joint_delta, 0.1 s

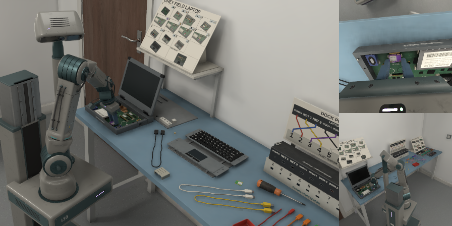R joints -58 10 51 123 -24 40 48, -23 422 28, 6 27 -96, -97 22 0, 29. Torso joints 310. Base. Camera 1125 -801 1013, -49 73 -48, 80 59 8

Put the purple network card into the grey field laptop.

R501502499500499499499491 B500500500
